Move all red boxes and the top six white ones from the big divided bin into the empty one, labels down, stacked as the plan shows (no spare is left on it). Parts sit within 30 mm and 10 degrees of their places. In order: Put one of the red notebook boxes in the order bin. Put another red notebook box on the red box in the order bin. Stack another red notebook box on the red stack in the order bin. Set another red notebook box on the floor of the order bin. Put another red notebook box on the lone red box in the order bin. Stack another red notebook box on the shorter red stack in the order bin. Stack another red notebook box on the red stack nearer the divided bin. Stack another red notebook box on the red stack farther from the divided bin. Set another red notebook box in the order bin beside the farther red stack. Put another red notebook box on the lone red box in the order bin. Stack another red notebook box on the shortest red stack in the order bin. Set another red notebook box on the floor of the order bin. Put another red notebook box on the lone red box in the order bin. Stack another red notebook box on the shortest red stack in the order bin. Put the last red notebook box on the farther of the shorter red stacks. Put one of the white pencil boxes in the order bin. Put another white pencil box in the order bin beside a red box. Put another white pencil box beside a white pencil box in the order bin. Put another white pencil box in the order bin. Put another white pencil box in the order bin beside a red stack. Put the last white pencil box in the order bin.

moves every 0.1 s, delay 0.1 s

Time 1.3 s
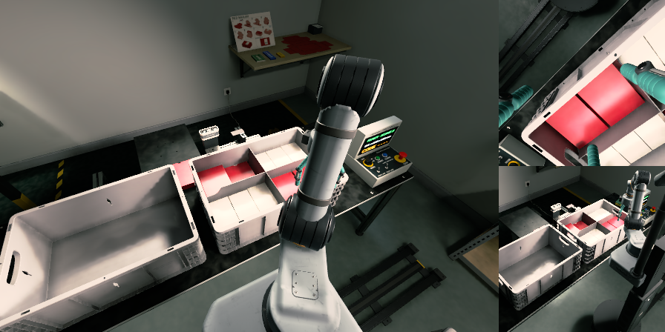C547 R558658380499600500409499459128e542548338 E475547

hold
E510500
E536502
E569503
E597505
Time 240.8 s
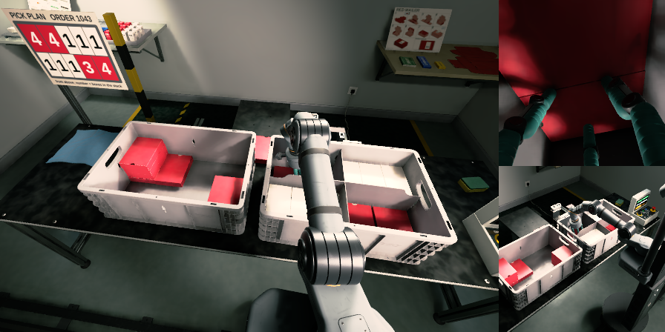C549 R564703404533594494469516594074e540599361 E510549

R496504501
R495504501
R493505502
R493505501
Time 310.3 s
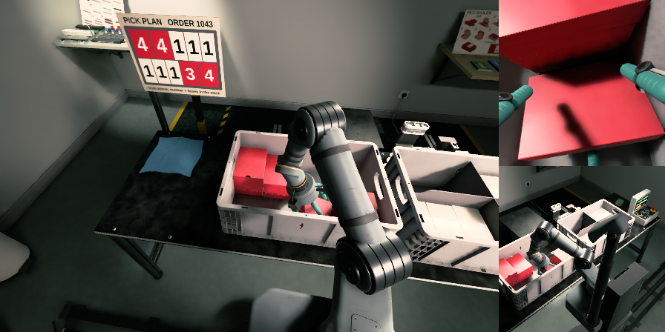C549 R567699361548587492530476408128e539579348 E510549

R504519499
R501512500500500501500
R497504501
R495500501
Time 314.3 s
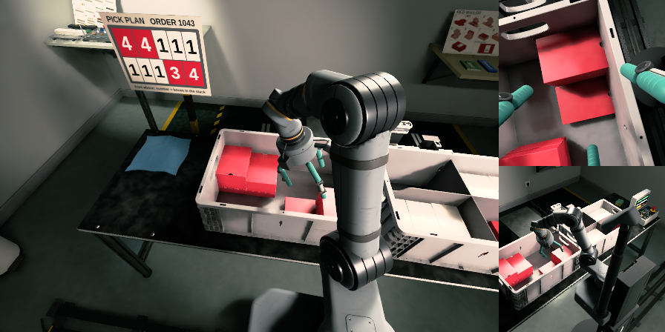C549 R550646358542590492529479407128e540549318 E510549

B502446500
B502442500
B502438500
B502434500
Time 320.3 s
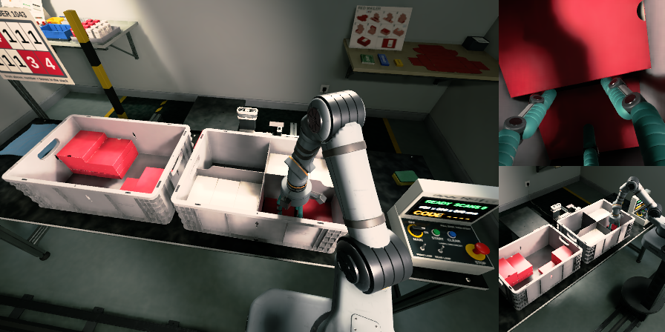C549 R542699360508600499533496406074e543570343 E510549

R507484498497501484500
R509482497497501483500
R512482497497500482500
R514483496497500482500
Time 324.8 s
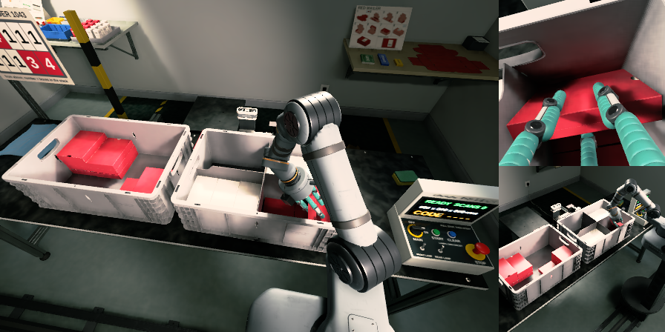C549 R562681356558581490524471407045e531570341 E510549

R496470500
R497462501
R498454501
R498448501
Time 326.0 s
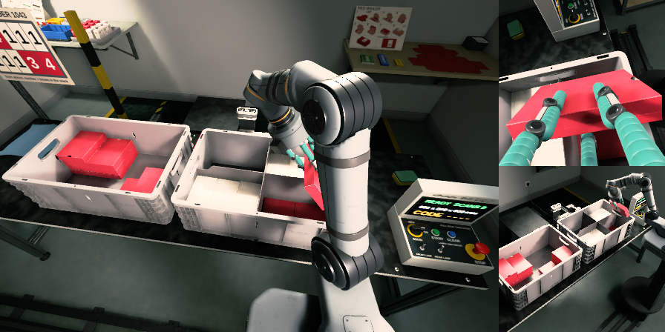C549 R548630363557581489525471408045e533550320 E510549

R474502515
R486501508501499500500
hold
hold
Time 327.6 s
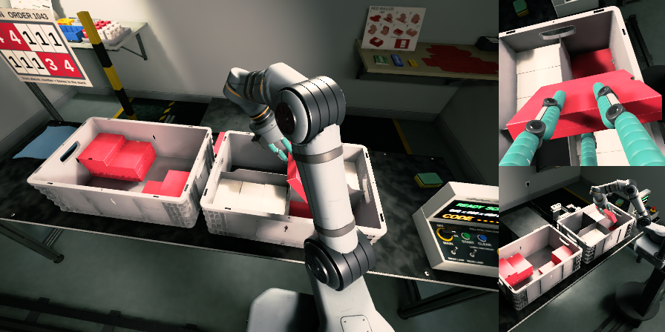C549 R539631368558581491526471408045e526554325 E510549

B498562500
B498565500
B498568499
B497570499
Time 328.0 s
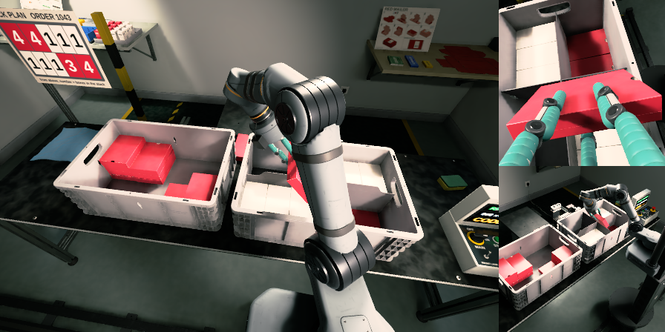C549 R539631368558581491526471408045e527555326 E510549

B497572500
B498573500
B498573500
B497573499
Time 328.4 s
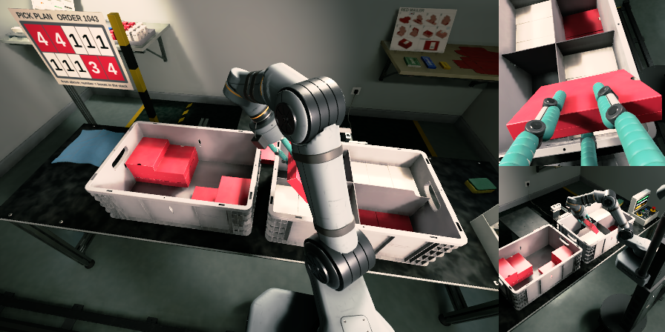C549 R539631368558581491526471408045e527554326 E510549

B497573499
B498571500
B498569500
B497567500
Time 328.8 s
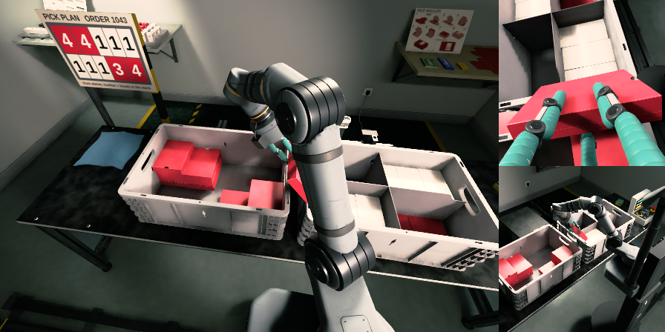C549 R539631368558581491526471408045e527554326 E510549

B497564499
B498560499
B499556500
B498551500
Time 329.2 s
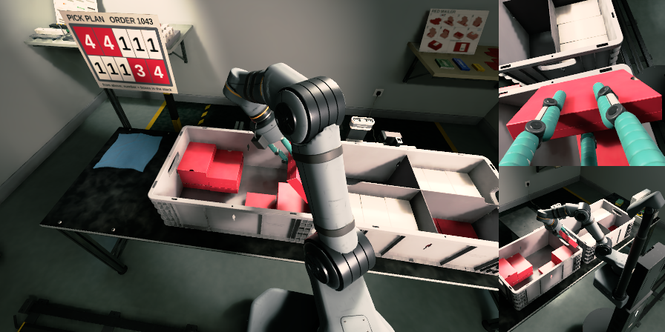C549 R539631368558581491526471408045e527554326 E510549

B498546500
B499541500
B499536500
B499530500
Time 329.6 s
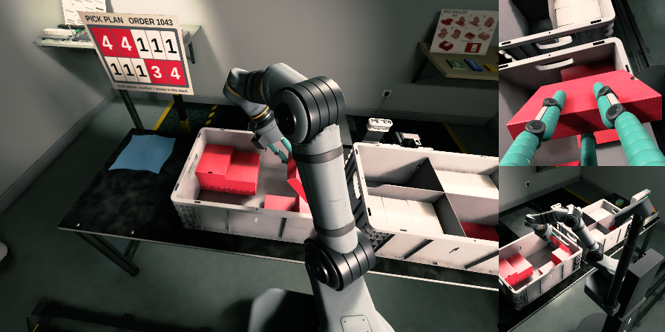C549 R539631368558581491526471408045e526554326 E510549

B499523500
B499516500
B499510499
hold
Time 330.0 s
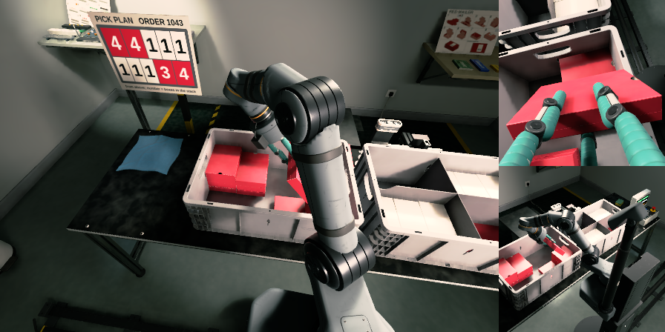C549 R539631368558581491526471408045e524555326 E510549

hold
hold
hold
hold
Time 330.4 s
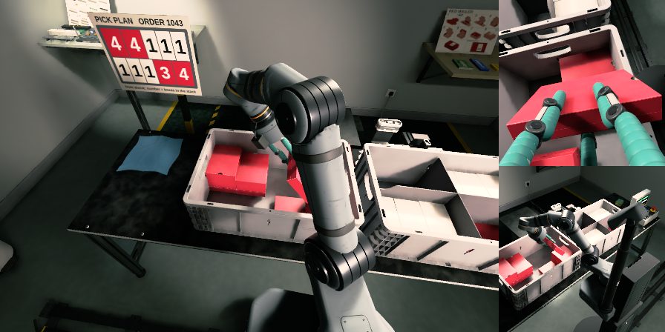C549 R539631368558581491526471408045e523555326 E510549

hold
hold
R500502500
R497512499
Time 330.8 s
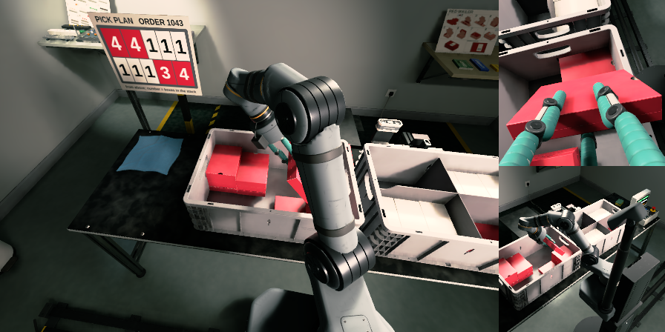C549 R539631368558581491526471408045e523555326 E510549

R494525498
R495539496500499500500
R499549494
R501553493
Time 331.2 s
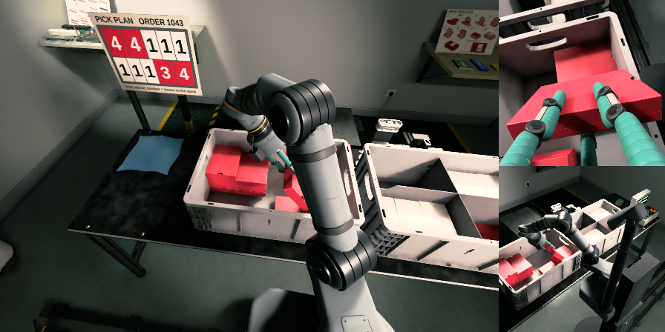C549 R537644367559580491526471408045e521557329 E510549

R502552494
R501548497
R502542498
R502533499
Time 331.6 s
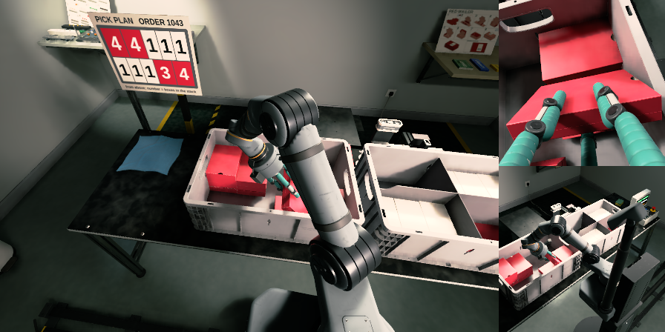C549 R538666365559580491526470408045e518565336 E510549

R502524499
R501520500500500501500
R501519500
R502518500
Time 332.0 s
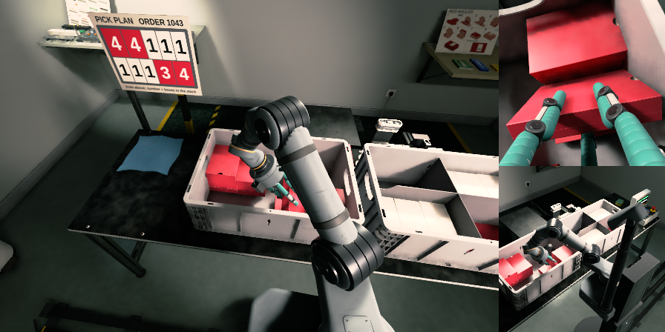C549 R539677365559580491526471408045e516572340 E510549

R502517499
R501510499
hold
hold
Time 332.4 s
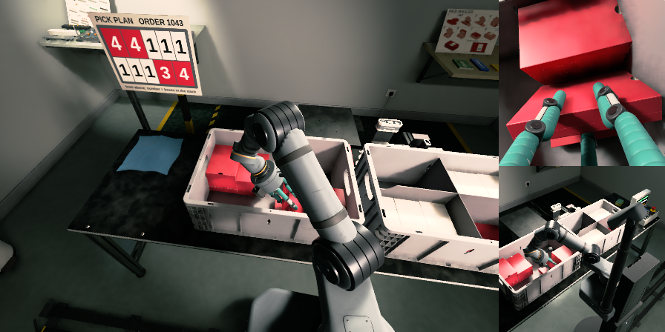C549 R540683365559581491526471408045e515576343 E510549

hold
R500501500500500501540
R499501500500500501540
R499500500500500501540
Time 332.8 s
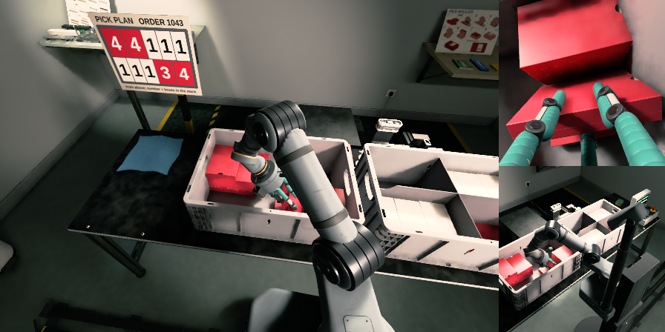C549 R540683365558581491527471408047e515576343 E510549

R499501500500500501540
R499501500500500501540
R499501500500500501540
R499501500500500502540
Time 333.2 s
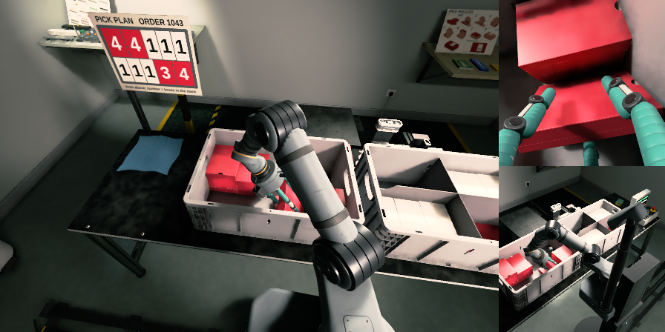C549 R539684365557582491527472408079e516576343 E510549

R499501500500500502540
R499504500501500503536
R499507500501500504500
R499511500500500505500
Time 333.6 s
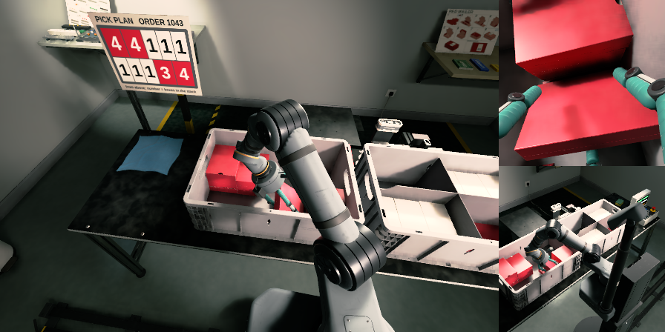C549 R539685365554584492528473408114e517575343 E510549

R499514501500500506500
R501517500501500506500
R502519499501500505500
R504520499
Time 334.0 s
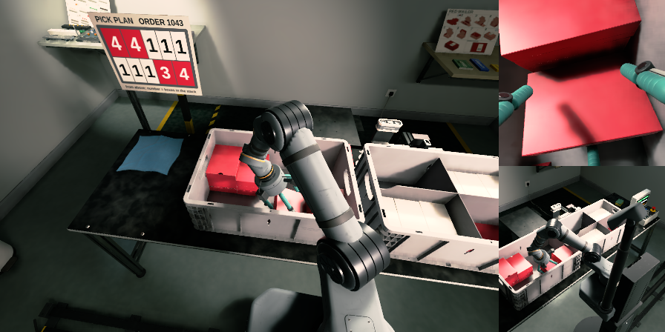C549 R539692365547588493530476408128e519576344 E510549

R504519500500500502500
R501512500
R497504500
R495500501
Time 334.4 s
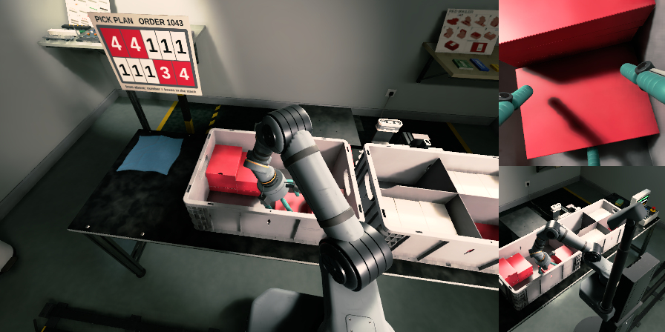C549 R540698365545589493530477408128e520581346 E510549

R494499501
R492499501
R489498502
R487494502
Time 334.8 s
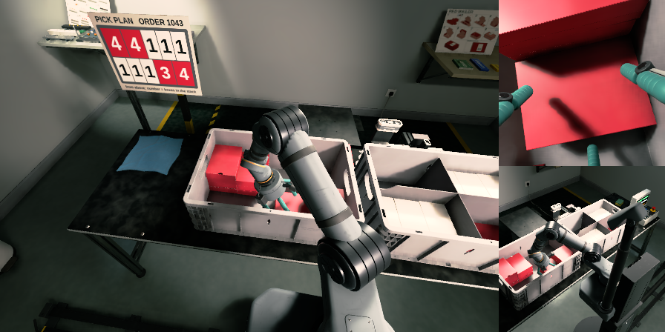C549 R537698365545589493531477408128e518581346 E510549

R488488502
R490478503501500501500
R493468504501500502500
R494457506500500503500
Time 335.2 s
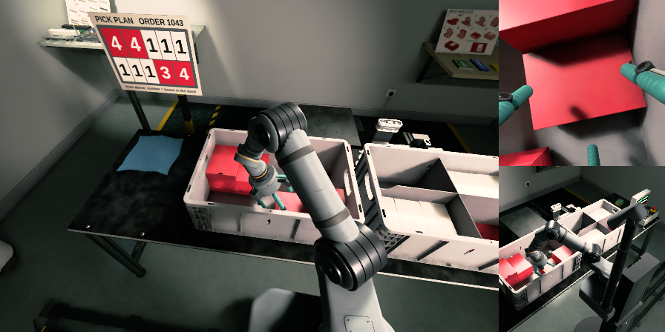C549 R532691367544590494531478407128e517578344 E510549

R493451507500500503500
R492448507500501503500
R492448507500500503500
R492448506500500503500
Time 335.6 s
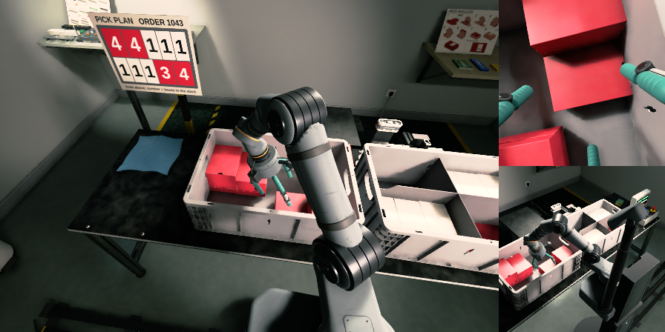C549 R529670369539592494532481407128e521565336 E510549

R490449503500501502500
R482457495500502499500
R475467486499502496500
R474480483499502494500
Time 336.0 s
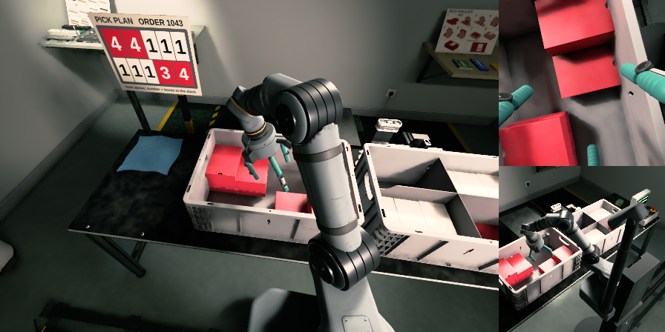C549 R522650369536593494531482407128e523557328 E510549

R480490484499502494500
R490496491
R497499497499500499500
hold
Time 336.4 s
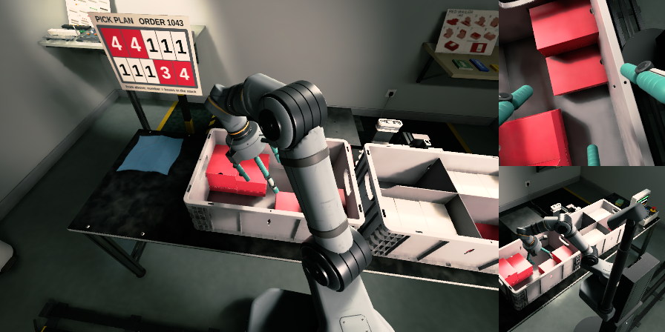C549 R515645364542591493528479406128e517556325 E510549

hold
hold
B501497500
B501492500
B500486500
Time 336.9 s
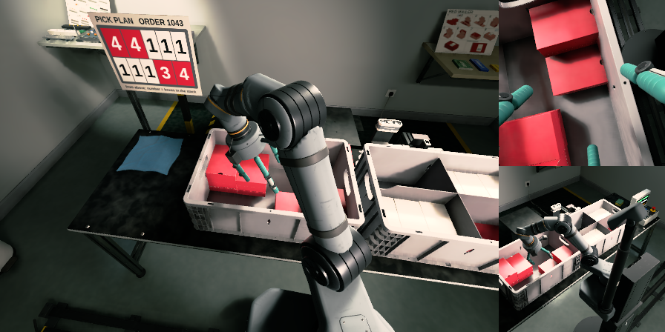C549 R516645364542591492529479407128e517556326 E510549

B500481500
B501475500
B502470500
B502465500
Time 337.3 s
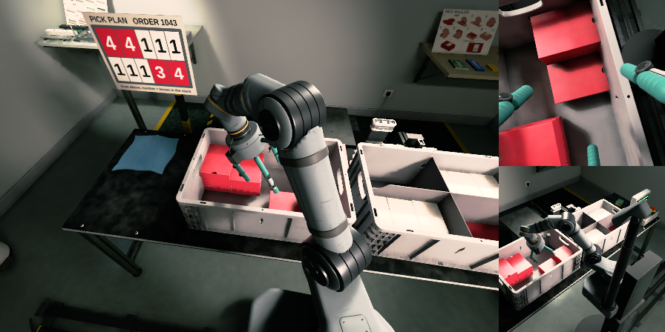C549 R516645364542590492529479407128e517556326 E510549

B501460500
B501455500
B502451500
B502447500
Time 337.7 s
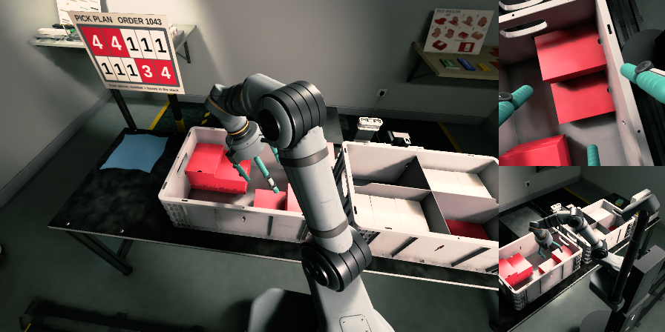C549 R516645364542590492529479407128e517556326 E510549

B502443500
B503439501
B503436501
B502434500
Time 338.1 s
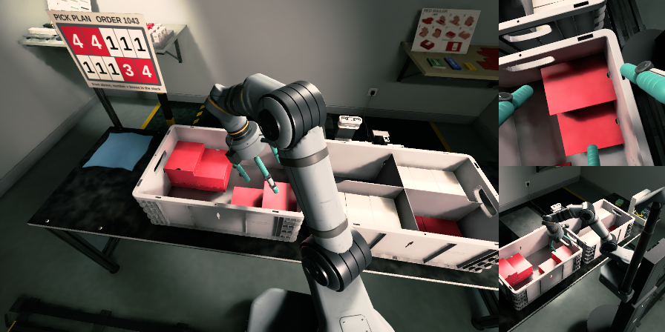C549 R515645364542591492529479407128e517556326 E510549

B502431500
R500500499 B503429500
B503427500
B503427500
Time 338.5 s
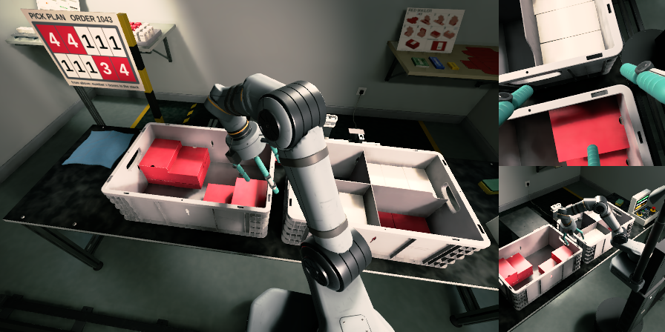C549 R515645364542591492529479407128e517556326 E510549

B503426500
B502425500
B503425500
B503426500
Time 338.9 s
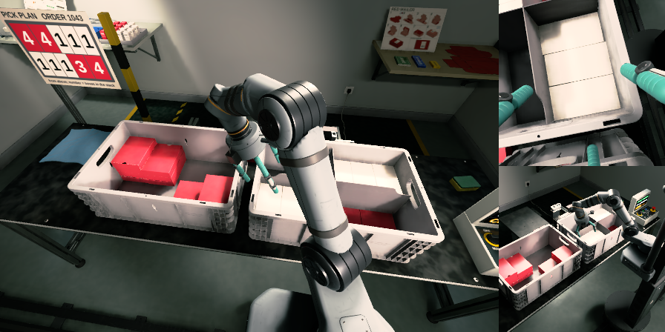C549 R515645363542591492529479407128e517556325 E510549

B502427500
B503429501
B503430501
B502432500
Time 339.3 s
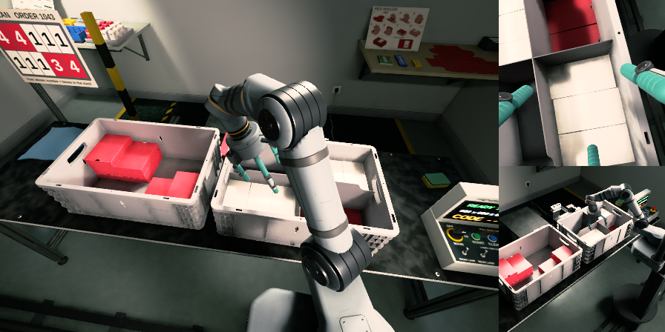C549 R515645364542591492529479407128e516556326 E510549

B502435500
B503439500
B503442500
B501445500
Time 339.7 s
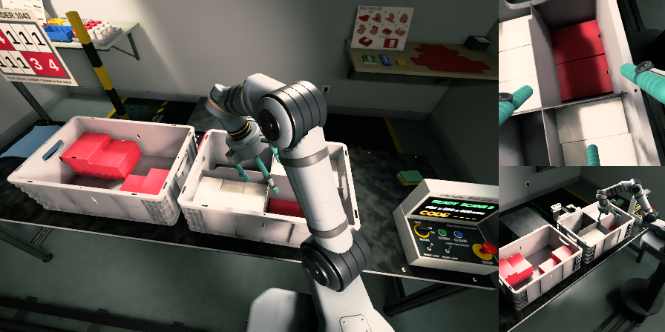C549 R515645364542591492529479407128e516556326 E510549

B501449500
B502453500
B502458500
B502463500
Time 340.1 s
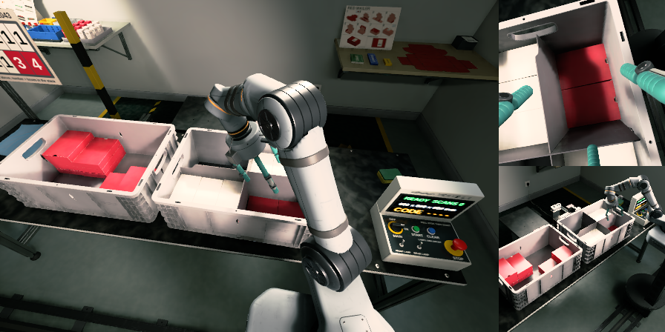C549 R515645364542591492529479407128e516556326 E510549

B501468500
B500473500
B501479500
B501484500
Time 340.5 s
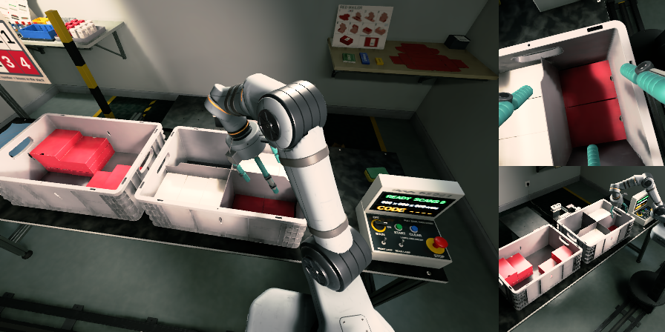C549 R515645363542591492529479407128e516556326 E510549

B500490500
B500495500
hold
hold
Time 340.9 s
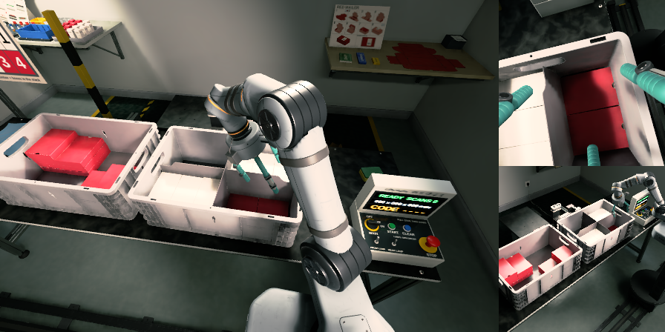C549 R515645363542591492529479407128e516556326 E510549

hold
hold
R497511500501500505460
R493524501502500511460
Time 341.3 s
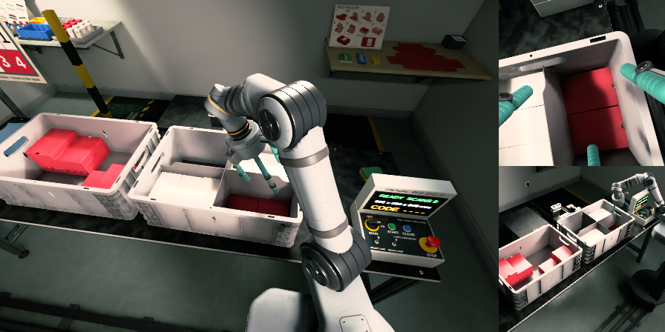C549 R515645363542591492529479407128e516556325 E510549

R492533502502500515460
R490536502503500517460
R489539501503500518460
R488539501503500519465
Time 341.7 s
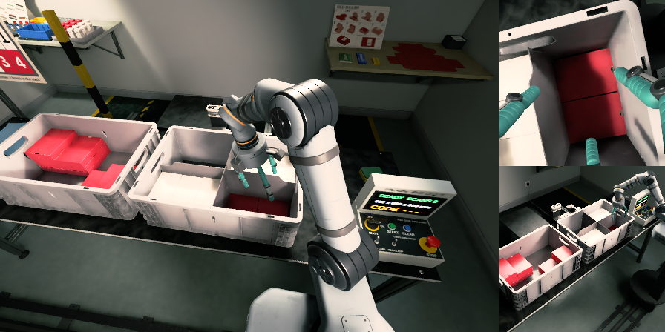C549 R512658364524597495532488406108e522556326 E510549

R488539502503500520500
R489538502503500520500
R489538502503500519500
R490538502504501519500
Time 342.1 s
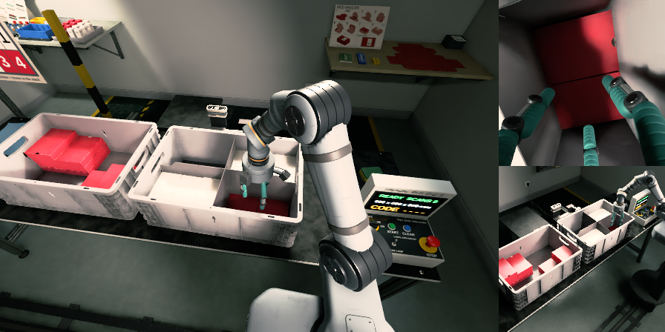C549 R507675365498600499534500406073e529559330 E510549

R492536503504501518500
R495534503503500515500
R496529502502500512500
R497525501502500508500
